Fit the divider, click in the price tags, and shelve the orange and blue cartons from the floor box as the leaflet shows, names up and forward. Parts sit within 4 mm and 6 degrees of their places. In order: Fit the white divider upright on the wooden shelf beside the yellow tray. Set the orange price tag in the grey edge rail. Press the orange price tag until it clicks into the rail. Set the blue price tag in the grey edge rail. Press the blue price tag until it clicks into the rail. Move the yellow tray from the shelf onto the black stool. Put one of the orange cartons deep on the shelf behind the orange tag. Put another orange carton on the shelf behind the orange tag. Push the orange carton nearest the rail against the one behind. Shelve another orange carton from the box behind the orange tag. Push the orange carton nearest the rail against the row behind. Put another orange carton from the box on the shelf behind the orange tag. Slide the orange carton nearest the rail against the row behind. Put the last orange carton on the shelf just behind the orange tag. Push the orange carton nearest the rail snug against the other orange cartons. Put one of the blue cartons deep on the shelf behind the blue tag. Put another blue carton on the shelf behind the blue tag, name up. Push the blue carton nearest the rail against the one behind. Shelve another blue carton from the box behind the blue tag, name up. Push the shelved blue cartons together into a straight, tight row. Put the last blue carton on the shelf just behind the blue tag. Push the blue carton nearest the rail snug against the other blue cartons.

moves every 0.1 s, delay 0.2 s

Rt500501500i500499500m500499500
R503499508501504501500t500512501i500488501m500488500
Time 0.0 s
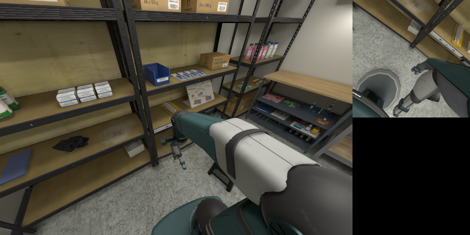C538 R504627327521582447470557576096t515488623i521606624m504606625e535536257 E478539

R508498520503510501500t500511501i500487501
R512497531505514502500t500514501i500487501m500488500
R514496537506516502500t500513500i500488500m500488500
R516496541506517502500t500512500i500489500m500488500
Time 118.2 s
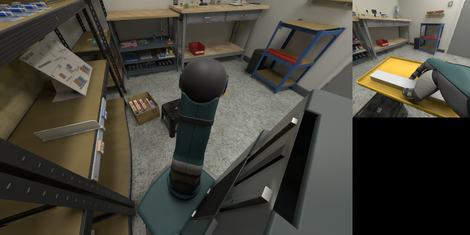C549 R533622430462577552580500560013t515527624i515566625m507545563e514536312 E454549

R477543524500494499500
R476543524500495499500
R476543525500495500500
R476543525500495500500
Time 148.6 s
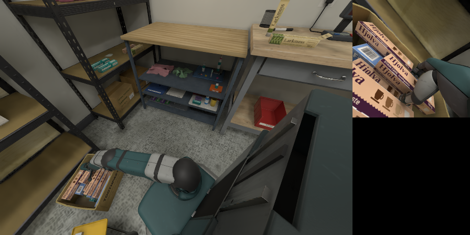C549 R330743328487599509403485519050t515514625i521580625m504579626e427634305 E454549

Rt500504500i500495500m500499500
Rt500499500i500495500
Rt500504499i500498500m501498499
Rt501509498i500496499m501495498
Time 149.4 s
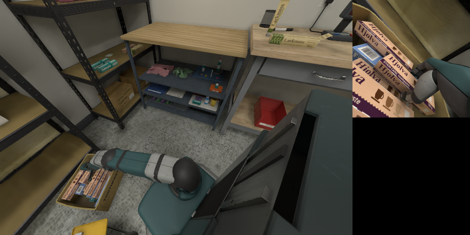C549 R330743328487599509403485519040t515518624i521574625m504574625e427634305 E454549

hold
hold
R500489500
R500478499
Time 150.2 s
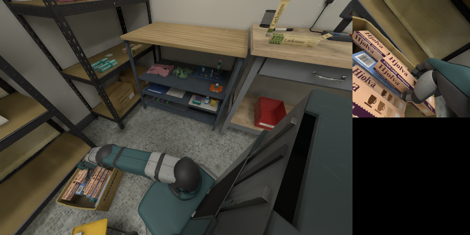C549 R331728327486599509403485519040t515518624i521573625m504573625e425619305 E454549

R507451481500497499500
R510454473500496499500
R511457468500496500500
R511458466500495500500
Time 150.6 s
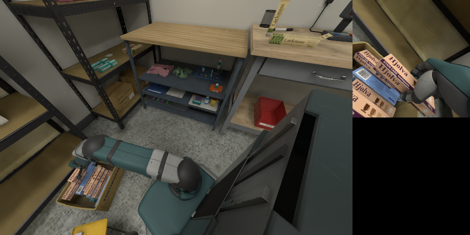C549 R334707318486599508402485514040t515518624i521573625m504573625e427596302 E454549

R511458466500495499500
R511458466499495499500
R511458465499495499500
R511458465500495499500
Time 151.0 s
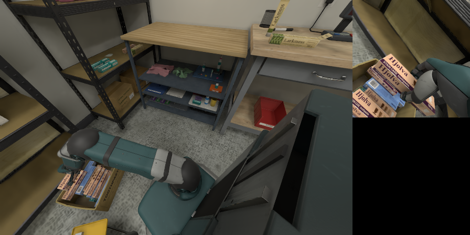C549 R339690304486599507401485507040t515518624i521573625m504573625e432578295 E454549

R512458465500494500500
R512458465500494500500
R512458466500495499500
R513458467499495499500
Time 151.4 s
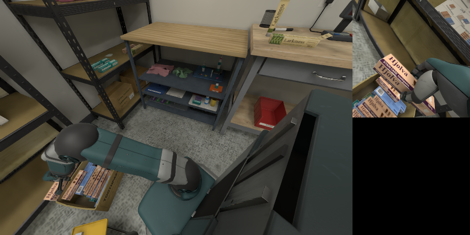C549 R344672290485599506401485499040t515518624i521573625m504573625e441563288 E454549

R515457467500495500500
R515457468500494500500t499514498m500495499
R516457469500495499500
R517457470499495499500
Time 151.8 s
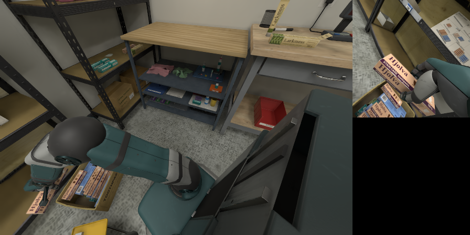C549 R349656278485599505401485492040t515518624i521573625m504573625e453551283 E454549

R518456471500495500500
R519456471500494500500
R520456472500495500500
R520457473500495499500
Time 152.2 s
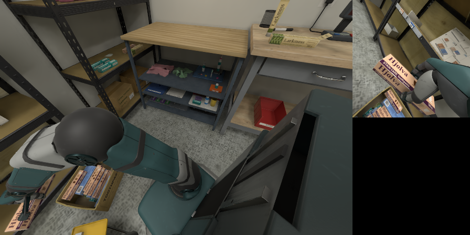C549 R357638266484599504402485484040t514518625i521573625m504574626e466542279 E454549

R520457473500495499500
R520456473500495500500
R521455472500494500500
R521456472500494500500t502514498
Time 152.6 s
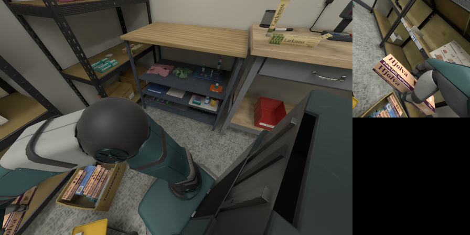C549 R367617253484599502404485475040t514518625i521573625m504574626e480536278 E454549

R521457473500494499500
R520458474499495499500
R517464477499495500500
R514472482500496500500
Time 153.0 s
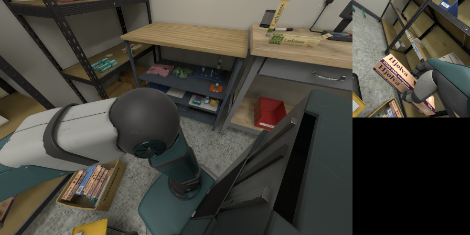C549 R375599242485599500407486467040t515518625i521574625m504574626e491533279 E454549

R508484490
R503494495
R500499498500500500500
hold
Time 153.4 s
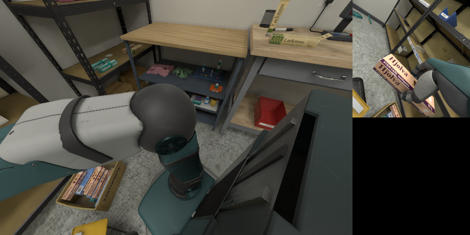C549 R378593239485599500408486464040t515518625i521574626m504574626e495532279 E454549

hold
B498500497
B493500491
B488500484
B483500478
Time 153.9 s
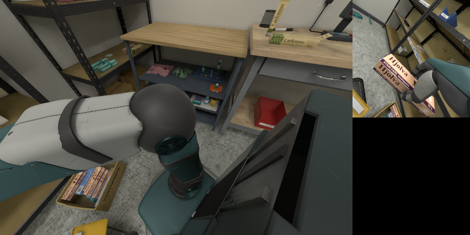C549 R378594238485599500408486464040t515518625i521574626m504574626e495532279 E454549

R500499501 B478501472
B473501466
R500499501 B469501461
B465501456
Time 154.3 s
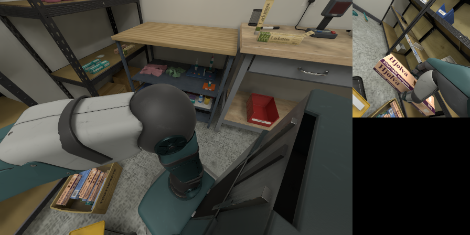C549 R378593239485599500408486464040t515518625i521574626m504574626e495532279 E454549

B460502450
Rt500513497i501492498 B456502444
B452503440
R500499501 B449503436
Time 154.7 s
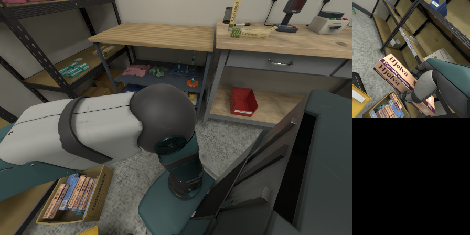C549 R378593239485599500408486464040t515518625i521573625m504574626e495532279 E454549

B446503432
B443504429
B440504424
B439505423
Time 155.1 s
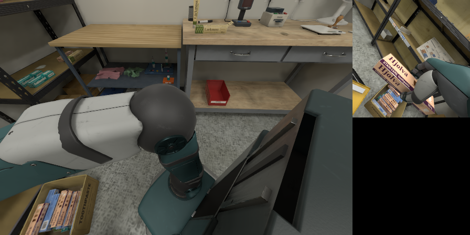C549 R378593239485599500408486464040t515518624i522573625m504573626e495532279 E454549

B437505420
B435505419
B433505418
R500499501 B432506415
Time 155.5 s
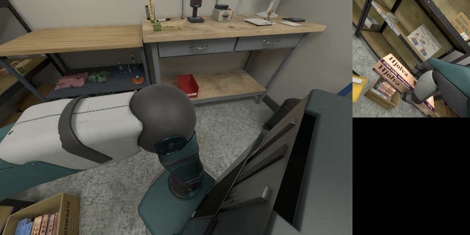C549 R378593239485599500408486464040t514518624i522573625m504573626e495532279 E454549

B432506414
B432506416
B433506417
B434506417
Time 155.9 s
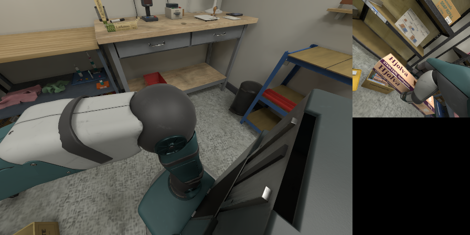C549 R378593239485599500408486464040t514518624i522573625m504573626e497532277 E454549

Rt502514498i499494499 B435506419
B435506421
B437505422
B439505426
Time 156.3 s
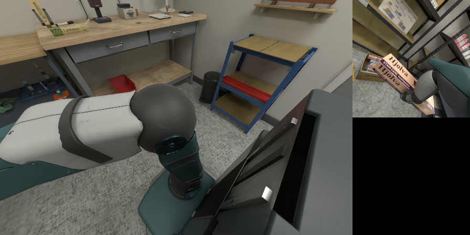C549 R378593239485599500408486464040t515518624i521573625m504573626e495532279 E454549

B442505428
B445505432
R500500500 B448504437
B451504442
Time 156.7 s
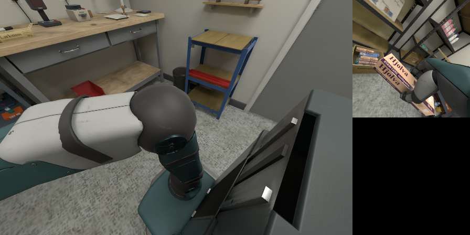C549 R378593239485599500408486464040t516518624i521573625m504573626e495532279 E454549

B455503447
B459503453
B463502458
R500499500 B467502464
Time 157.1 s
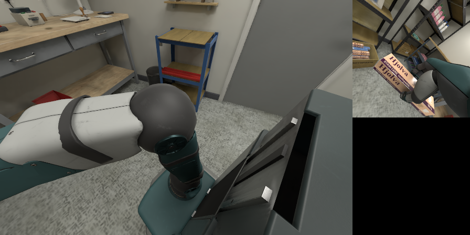C549 R378594239485599500408486464040t516518624i521573625m504573626e496532278 E454549

B472502470
B476501476
R500499500 B481501482
R500499499 B486501487
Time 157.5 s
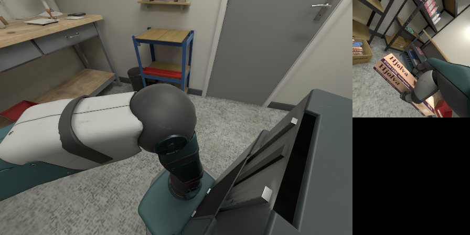C549 R378593239485599500408486464040t516518624i521573625m504573626e495532279 E454549

Rt500514498i500493499 B491501491
hold
hold
hold
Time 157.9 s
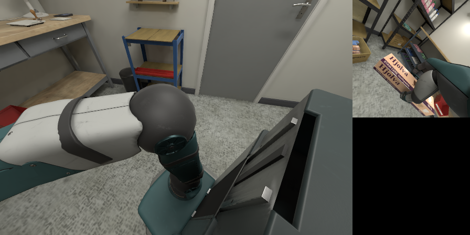C549 R378593239485599500408486464040t516518624i521574625m504573626e494532279 E454549

hold
hold
hold
hold
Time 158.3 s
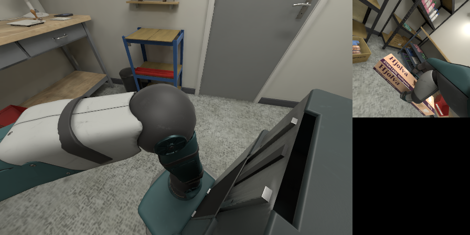C549 R378594239485599500408486464040t515518625i521574625m504574626e495532279 E454549

hold
hold
B499500500
B496500497
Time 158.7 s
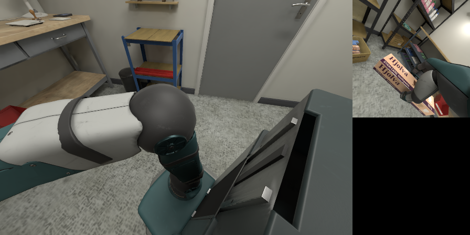C549 R378593239485599500408486464040t515518625i521574625m504574626e495532279 E454549

B490500493
B483500489
B476500487
B470500485
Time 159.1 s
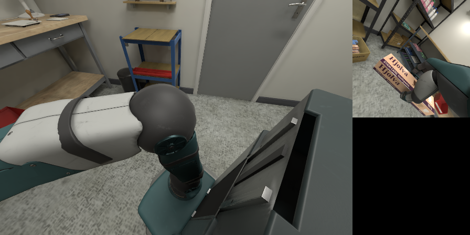C549 R378594239485599500408486464040t515518625i521574625m504574626e495532278 E454549

B464500481
B458500476
R500499501 B453500471
B448500466
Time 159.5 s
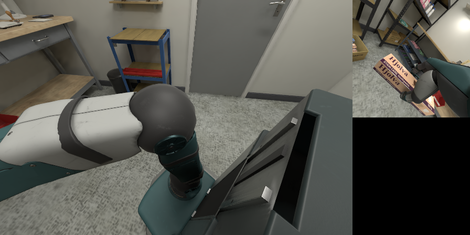C549 R378594238485599500408486464040t515518625i521574625m504574626e496532278 E454549

B443501461
Rt499513498 B439501456
B436501453
B433502450
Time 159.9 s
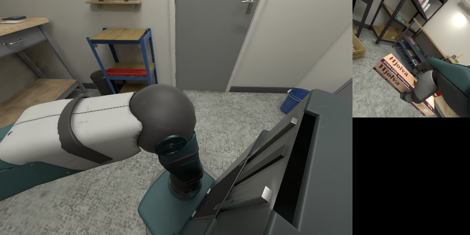C549 R378594239485599500408486464040t515518625i521574625m504574626e494532279 E454549

R500499501 B430502446
B429503445
B428503444
B427503443
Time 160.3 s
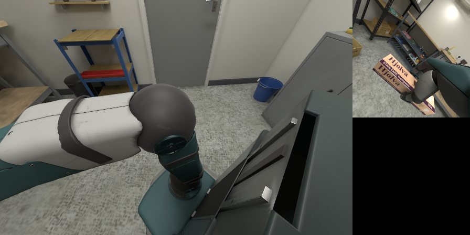C549 R378593239485599500408486464040t514518625i521573625m504574626e497532277 E454549

B426503444
B426504443
B428504444
Rt501514498 B430503447
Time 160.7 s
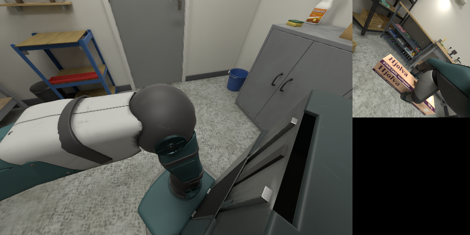C549 R378593239485599500408486464040t514518625i521573625m504574626e494532279 E454549

B433503450
B436503451
B438503453
B442503457
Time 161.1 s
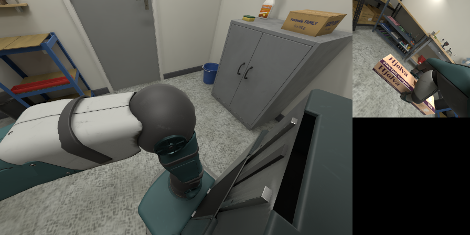C549 R378593239485599500408486464040t514518625i521573625m504574626e497532277 E454549

B447502460
R500499500 B452502465
B457502468
B463502472
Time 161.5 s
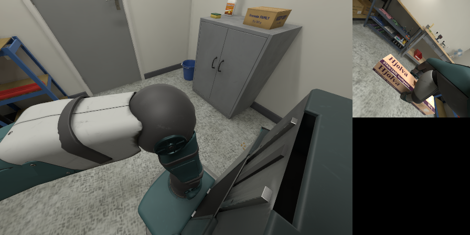C549 R378593239485599500408486464040t514518625i521573625m504574626e496532278 E454549

B469501478
R500500500t502514498 B475501483
B481501487
R500500500 B488501491
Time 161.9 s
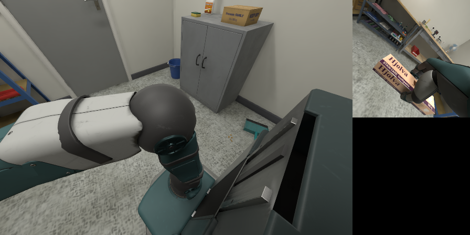C549 R378593239485599500408486464040t514518625i521573625m504574626e495532279 E454549

hold
R500499500 B499501500
B500501505
B500501511
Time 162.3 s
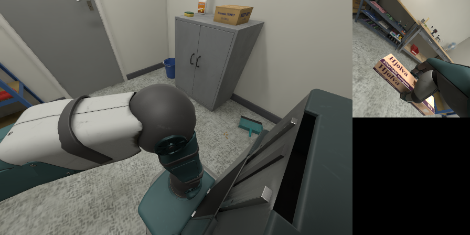C549 R378594239485599500408486464040t515518625i521573625m504574626e494532279 E454549

B500501519
B500501525
B500501531
R500499499 B500501537
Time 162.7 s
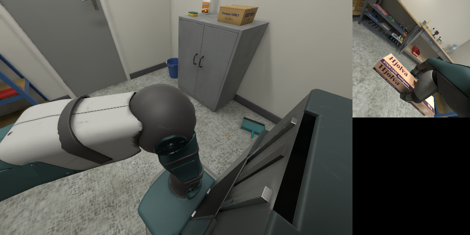C549 R378594239485599500408486464040t515518625i521573625m504574626e494532279 E454549

B500501543
B500501549
R501499500500500500500 B500501554
B500501558
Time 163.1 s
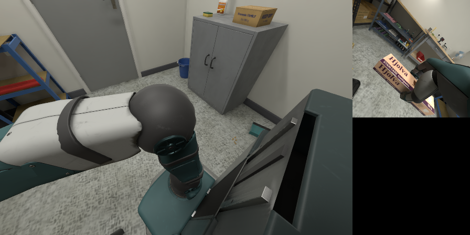C549 R378593238485599500408486464040t515518625i521573625m504574626e494532279 E454549

B499501563
B499501567
B499501571
B500501575
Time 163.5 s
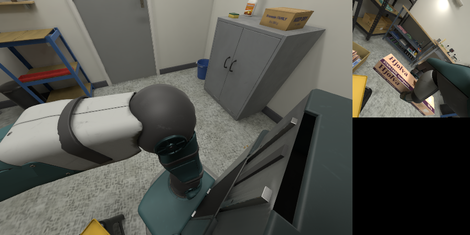C549 R378593238485599500408486464040t515518625i521573625m504574626e494532278 E454549

R500499499 B499501577
B499501580
B499501582
B499501584
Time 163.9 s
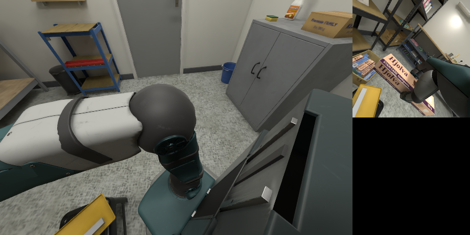C549 R378594238485599500408486464040t515518625i521574625m504574626e494532278 E454549

B499501584
R501499500 B499501587
B499501587
B499501587
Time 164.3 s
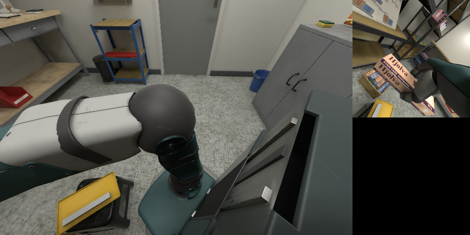C549 R378593238485599500408486464040t515518625i521574625m504574626e494532278 E454549

B499501585
B499501585
B498501583
B498501581
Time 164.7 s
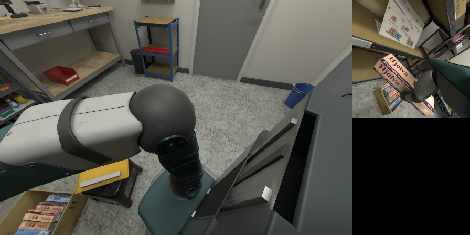C549 R378593238485599500408486464040t515518625i521574625m504574626e494532278 E454549

B499502580
B499502578
Rt500514497 B499502573
B498502569
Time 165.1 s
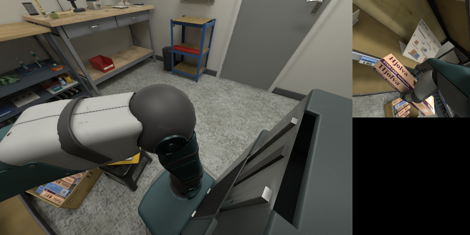C549 R378594238485599500408486464040t515518625i521574625m504574626e495532279 E454549

B498502566
B498502562
B499502558
B499502552
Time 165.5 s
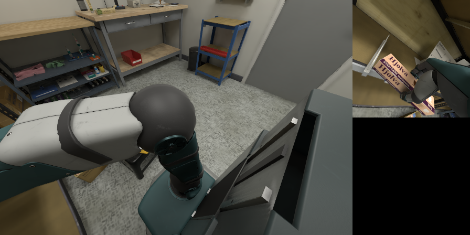C549 R378593238485599500408486464040t515518624i521574625m504574626e494532279 E454549

R500499501 B499502547
B499502542
B499502536
B500502530
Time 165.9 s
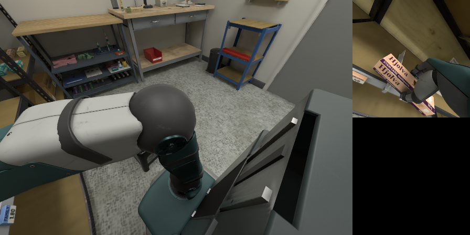C549 R378593238485599500408486464040t515518624i521574625m504574626e494532279 E454549

B500502525
B500502518
R500499501 B499502511
B500502506
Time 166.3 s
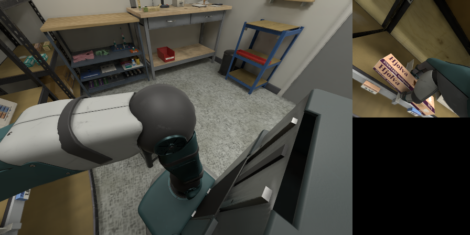C549 R378593238485599500408486464040t515518624i521574625m504574626e494532279 E454549

hold
hold
hold
hold
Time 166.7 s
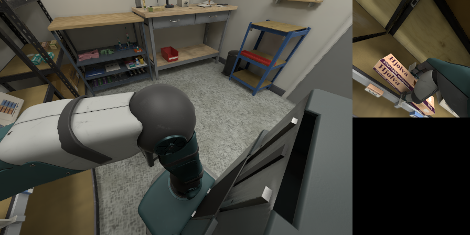C549 R378593239485599500408486464040t515518624i521574625m504574626e495532279 E454549

B500500500 E503500
E518500
E545500
E577500
